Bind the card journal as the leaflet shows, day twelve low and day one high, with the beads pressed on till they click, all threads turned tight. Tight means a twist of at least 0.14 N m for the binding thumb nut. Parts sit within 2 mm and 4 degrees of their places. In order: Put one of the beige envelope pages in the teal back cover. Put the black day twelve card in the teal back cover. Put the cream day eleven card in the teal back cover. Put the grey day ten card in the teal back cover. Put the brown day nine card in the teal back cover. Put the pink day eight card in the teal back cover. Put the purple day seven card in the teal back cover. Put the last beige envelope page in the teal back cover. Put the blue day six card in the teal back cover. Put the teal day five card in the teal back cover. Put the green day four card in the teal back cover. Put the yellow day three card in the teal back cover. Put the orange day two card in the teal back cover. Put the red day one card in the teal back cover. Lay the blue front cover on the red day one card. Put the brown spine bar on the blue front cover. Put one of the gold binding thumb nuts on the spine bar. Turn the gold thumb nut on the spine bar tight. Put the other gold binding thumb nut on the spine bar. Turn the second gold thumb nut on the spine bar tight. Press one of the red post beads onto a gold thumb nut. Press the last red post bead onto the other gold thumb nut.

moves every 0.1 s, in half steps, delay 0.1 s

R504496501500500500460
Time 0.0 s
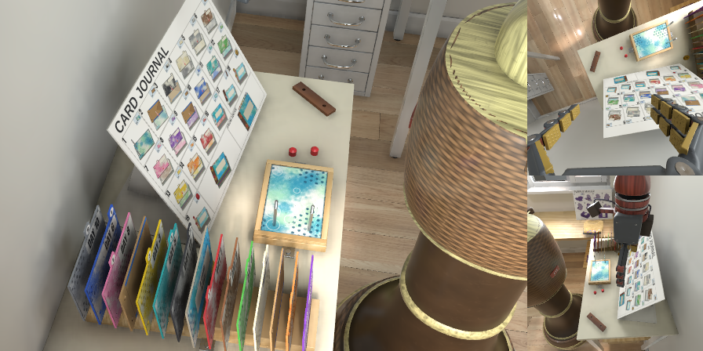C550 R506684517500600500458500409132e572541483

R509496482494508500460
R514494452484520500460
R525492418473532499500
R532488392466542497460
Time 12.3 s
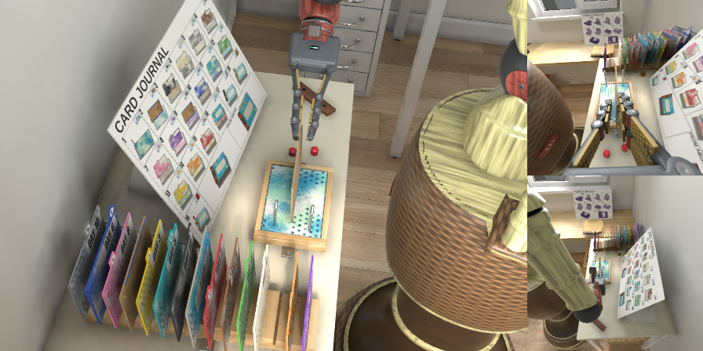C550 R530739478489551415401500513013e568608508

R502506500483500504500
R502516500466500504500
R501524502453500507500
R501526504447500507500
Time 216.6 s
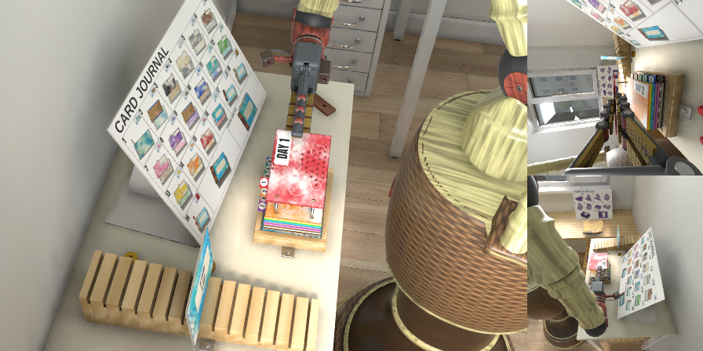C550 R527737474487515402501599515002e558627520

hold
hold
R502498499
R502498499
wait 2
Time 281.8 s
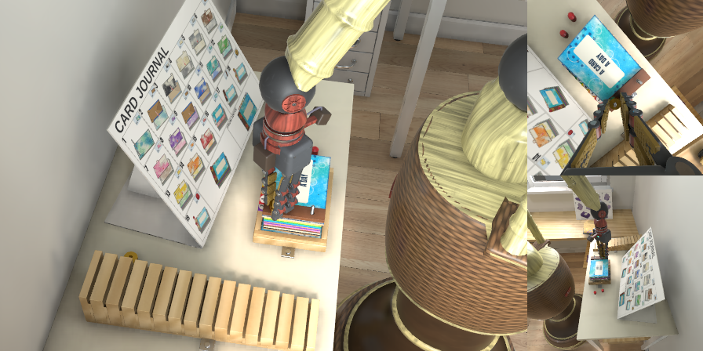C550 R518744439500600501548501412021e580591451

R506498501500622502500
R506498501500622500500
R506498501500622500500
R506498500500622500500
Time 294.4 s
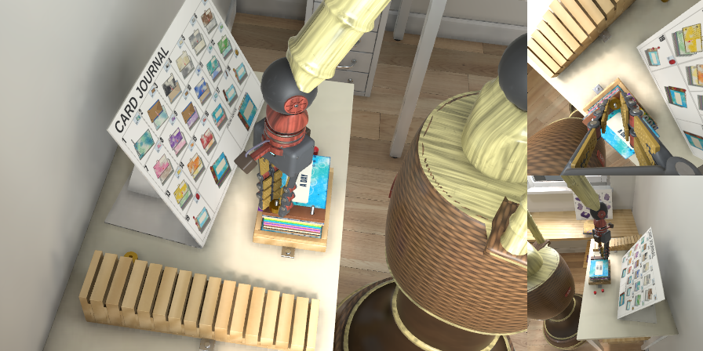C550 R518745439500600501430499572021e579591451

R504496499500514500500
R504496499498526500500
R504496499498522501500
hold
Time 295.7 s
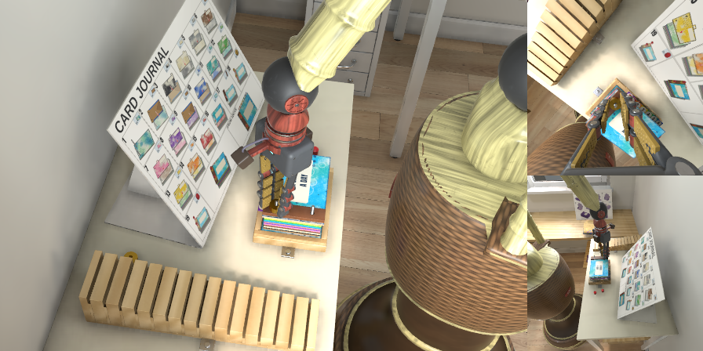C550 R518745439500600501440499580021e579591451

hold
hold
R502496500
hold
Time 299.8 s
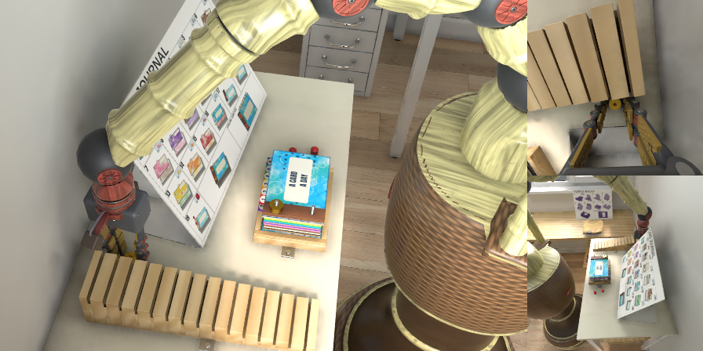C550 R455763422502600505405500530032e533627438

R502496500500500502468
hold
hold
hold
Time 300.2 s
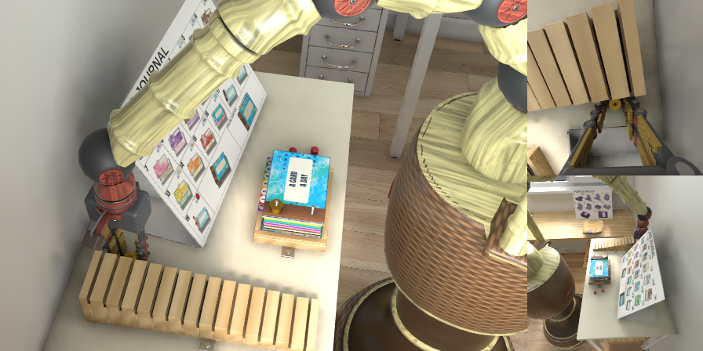C550 R455763422501600505405500530032e533627438

hold
hold
hold
hold
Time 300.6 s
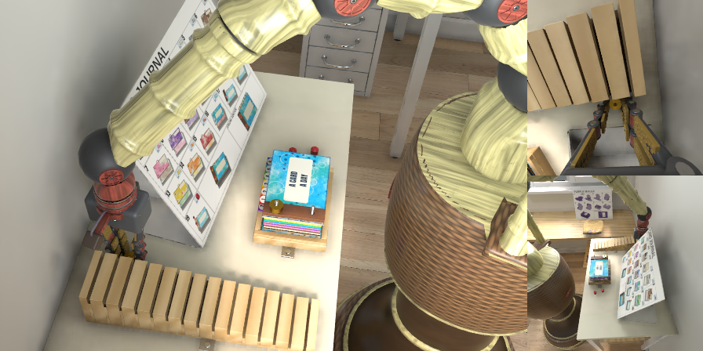C550 R455763422501600505405500530022e533627438

hold
hold
R502476500
R504454499
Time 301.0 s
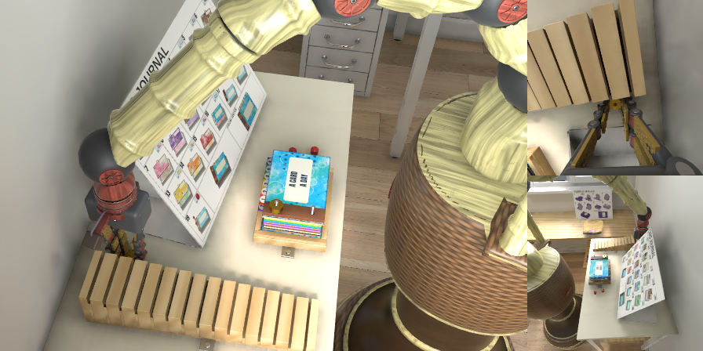C550 R455762422501600505405500530021e534626438

R513434497
R528428497500498498500
R544414499500486498500
R560404501499470498500
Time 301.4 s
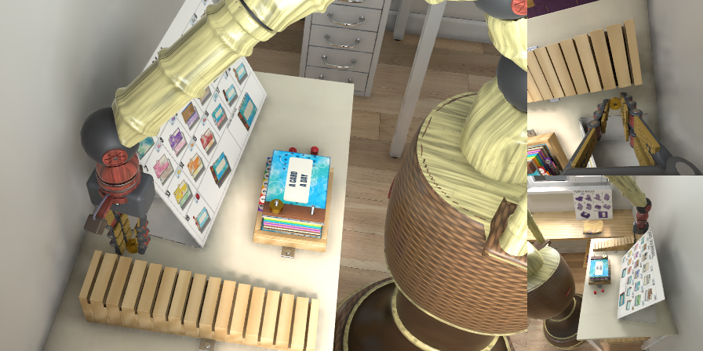C550 R459748422501600505404499526021e541616439

R579404506499444496500
R595412510500420494500
R606420515500402494500
R607426517498394493500
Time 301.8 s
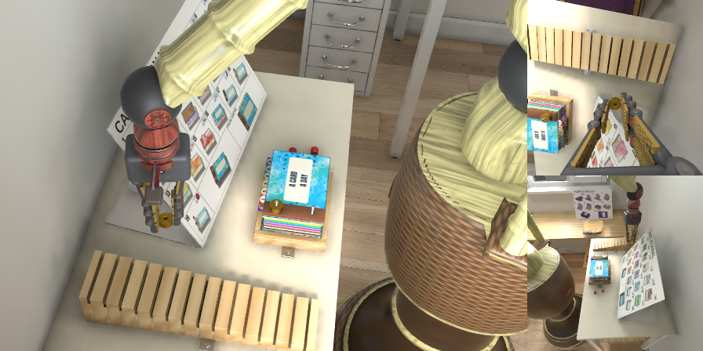C550 R478730423500600504403501475021e560599443

R603438518498392493500
R594450518500390494500
R582470517500390494500
R570486516500390494500
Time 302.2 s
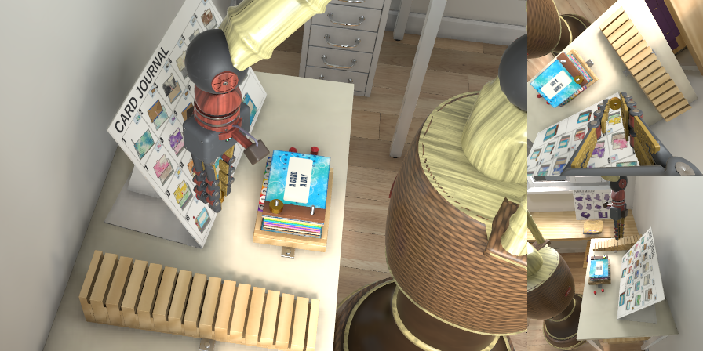C550 R497720427499600503449502414021e578588447

R562500518500390494500
R557504519499390496500
R558504517499392496500
R560504517500392498500
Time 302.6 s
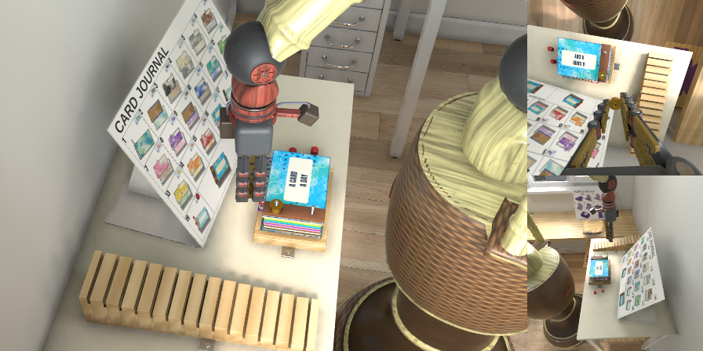C550 R509721430501600502526502403021e587585450

R560504517500392498500
R558504517499390498500
R558504517499390498500
R555504518499392498500
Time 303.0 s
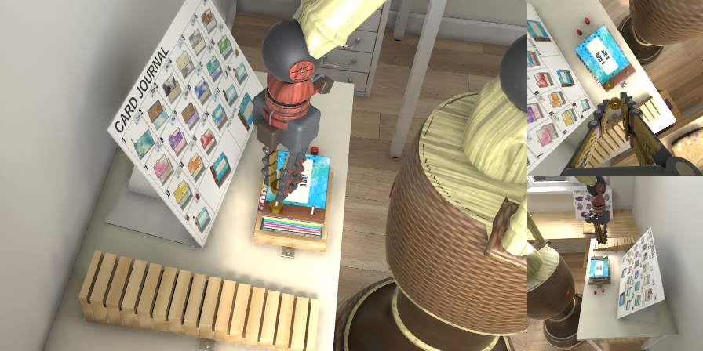C550 R521722433500600501587501451021e596583452

R551504517500392498500
R546504514500392498500
R537506509500390498500
R527508507499390498500
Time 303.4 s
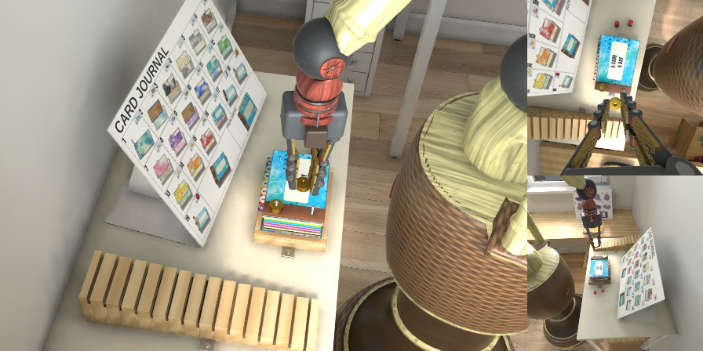C550 R530724436500600501596500527021e602582454

R519510505498392500500
R515510504498394500500
R515510504500398500500
R514510503500408500500
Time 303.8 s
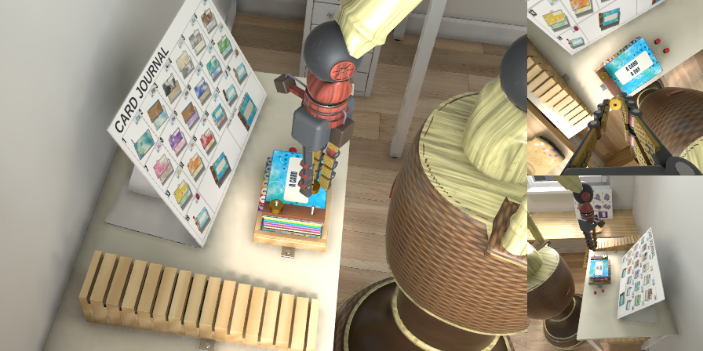C550 R533727437500600500551500586021e602582454

R512510503500430502500
R508510502500454502500
R506506501500478500500
R504500501
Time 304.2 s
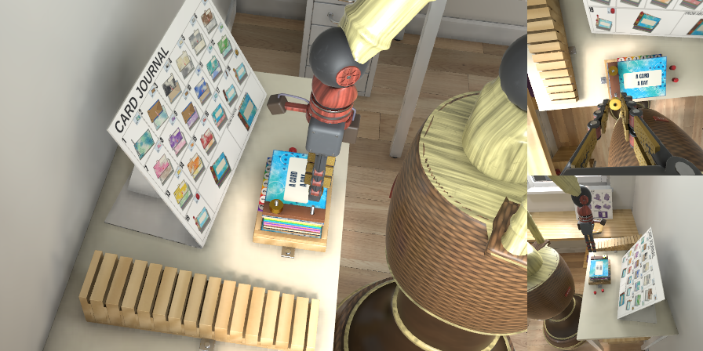C550 R534730437500600500516500599021e602582454

hold
hold
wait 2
R501496502500498500500
hold
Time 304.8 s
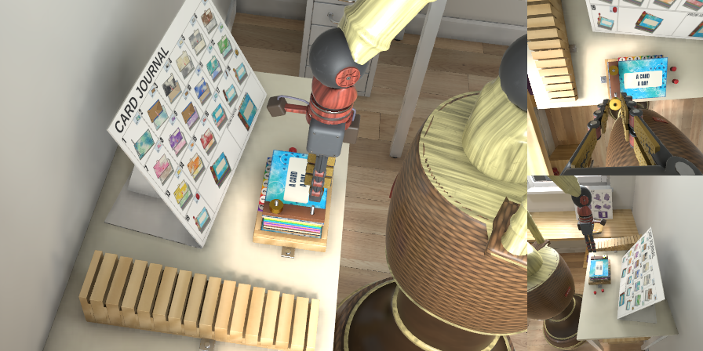C550 R534730437500600500516500599021e602582454

hold
R504512501
R502528500
R502538500
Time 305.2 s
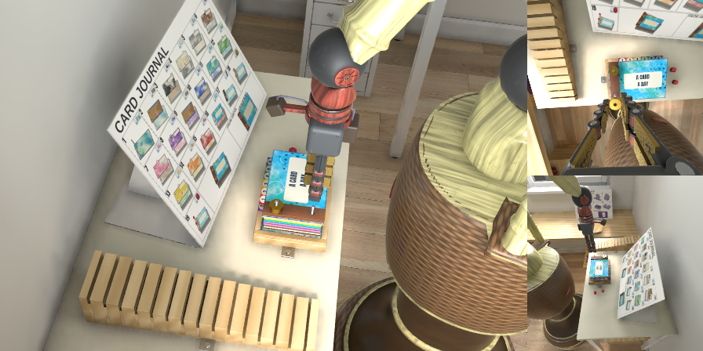C550 R534731437500600500516500599021e599583454

R502536500500500500500
R504528501
R501518502
R501516502
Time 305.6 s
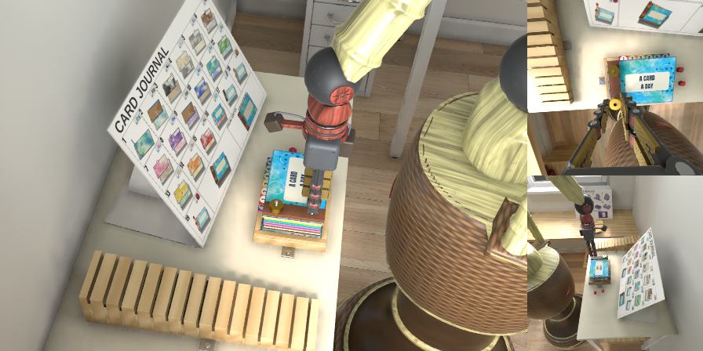C550 R534739437501600500516500599021e593586452

R504520501
R502518500
R502510500500508500500
R502502500500548500500
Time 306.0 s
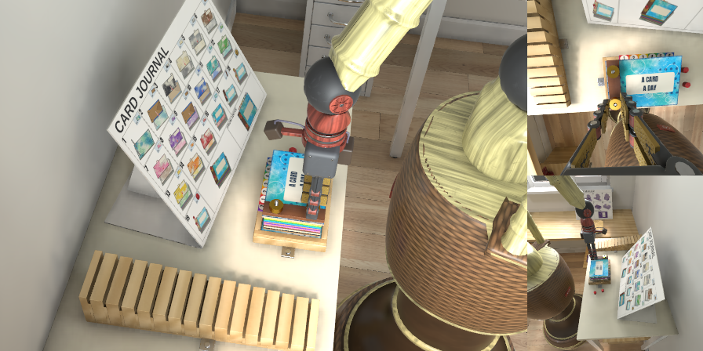C550 R534743437501600500516500599021e590588451

R502498500500592502500
R502498500501614502500
R502498500500618500500
R502498500500620500500
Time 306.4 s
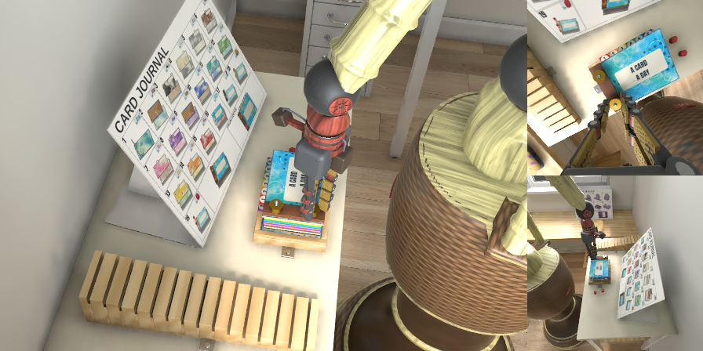C550 R534743437500600501572499569021e590588451

R502498500500620500500
R502498500500620500500
R504498501500620502500
R504498501500620502500
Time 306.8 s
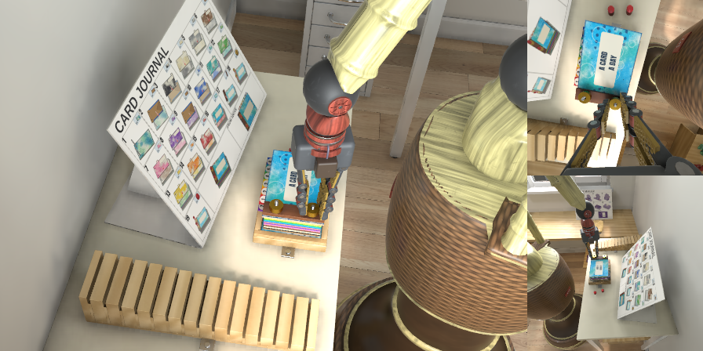C550 R534744437501600500599499490021e590587451

R502498500500620500500
R502498500500620500500
R502498500500620500500
R502498500500620502500
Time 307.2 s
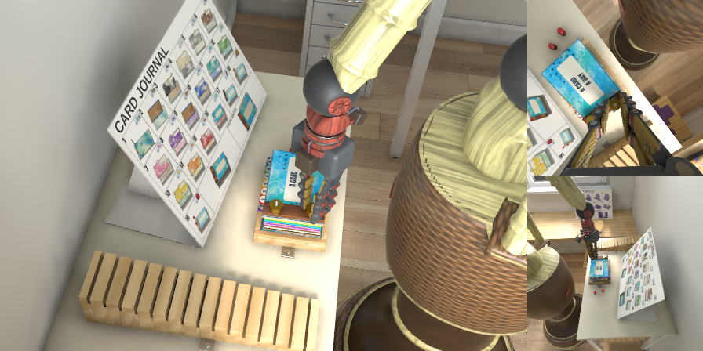C550 R534744437501600500556500417021e590587451

R502498500501620502500
R502498500502620500500
R502498500500620500500
R502498500500620502500
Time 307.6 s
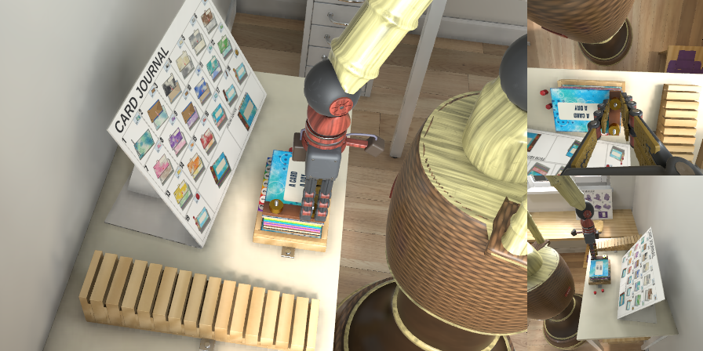C550 R534744437501600501473501404021e590587451

R502498500501620502500
R502498500500620502500
R502498500500620502500
R502498500500620500500
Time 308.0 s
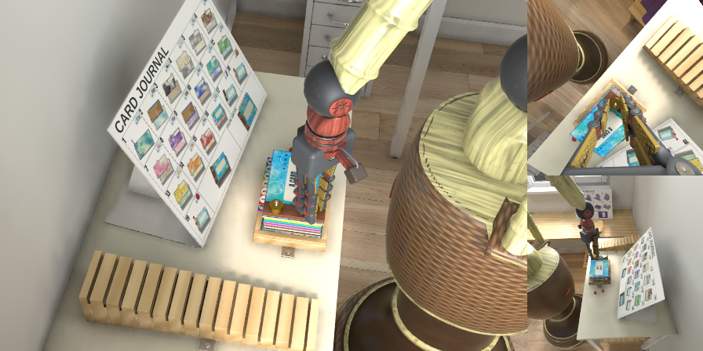C550 R534744437500600500409500458021e590587451

R502498500500620500500
R502498500500620502500
R502498500502620500500
R502498500502620500500
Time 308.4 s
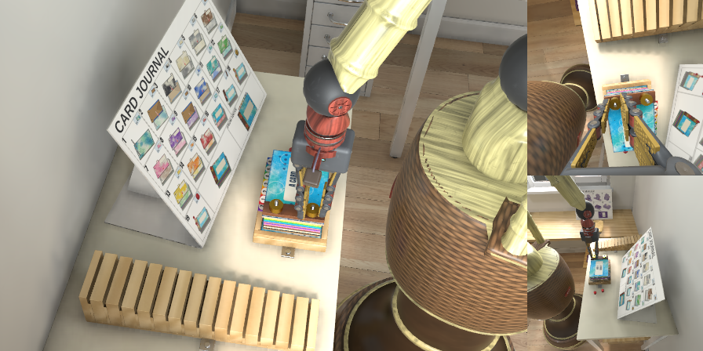C550 R534744437500600500409500542021e589587451

R502498500501612502500
R502498500500572502500
hold
R502496500500504500500
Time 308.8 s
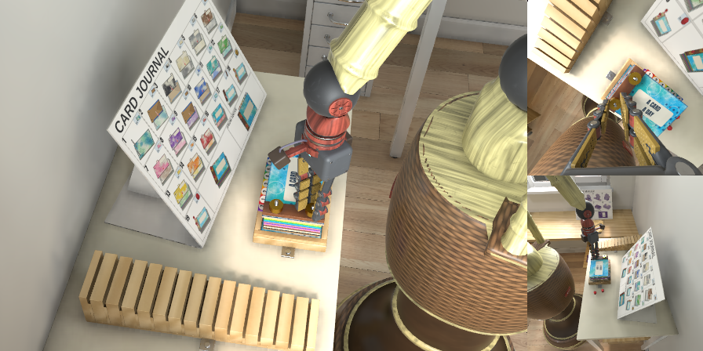C550 R534744437501600500453500588021e589587451

hold
R502498500500500500510
hold
hold
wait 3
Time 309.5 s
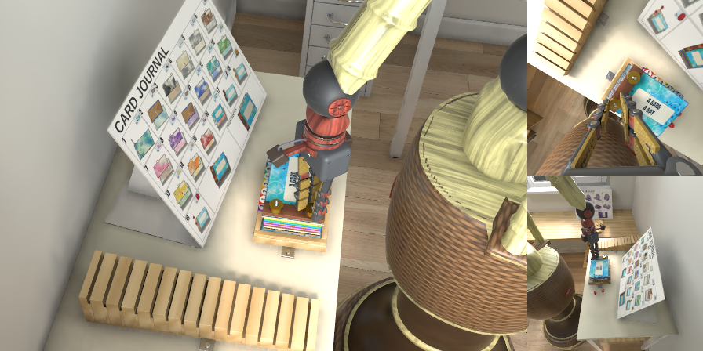C550 R534744437501600500453500588021e589588451

hold
hold
R504496501
hold
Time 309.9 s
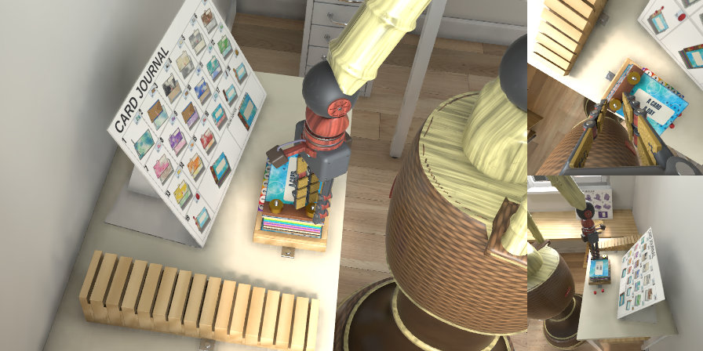C550 R534744437501600501453500588031e589588451

R504496501500492502500
R504498501500450500500
R504498501500406500500
R504498501500382500500
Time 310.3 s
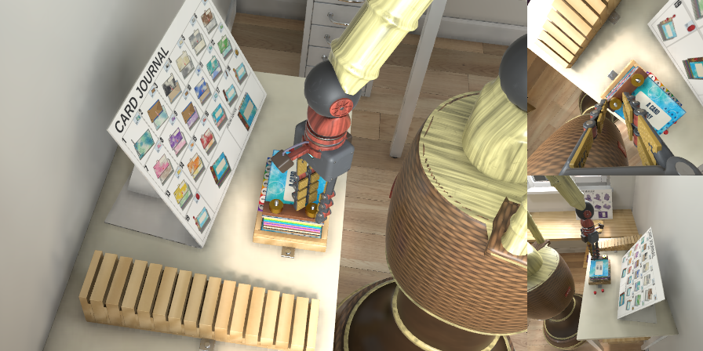C550 R534744437500600501426500567031e589587451

R503498503500376500500
R503496503500376500500
R501496502499376498500
R502496500500376498500
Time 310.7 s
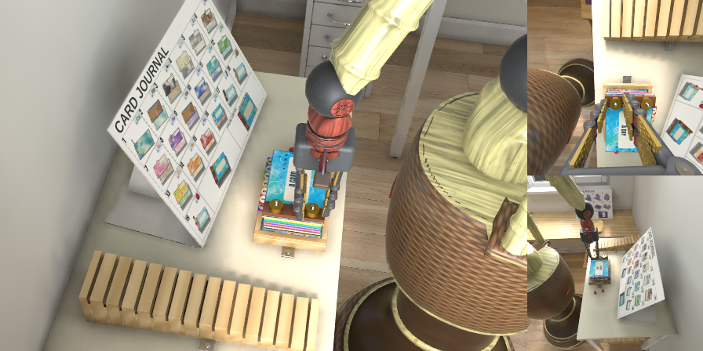C550 R534744437500600500401500484031e589587451

R502498500500378500500
R502498500500378500500
R501496502500376500500
R501496502500376500500
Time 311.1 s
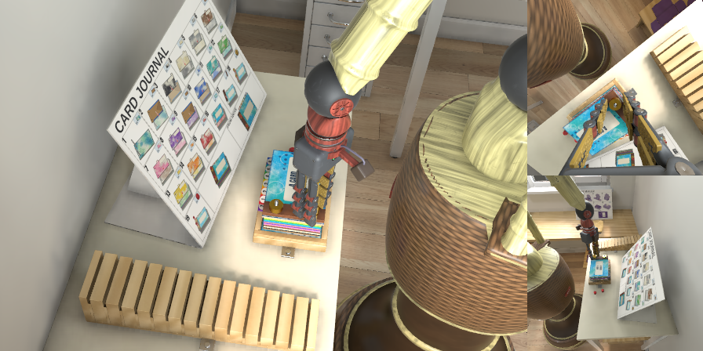C550 R534744437500600501450501413031e589587451

R501498502498376500500
R501498502500376498500
R502498500500378498500
R502496499500378500500
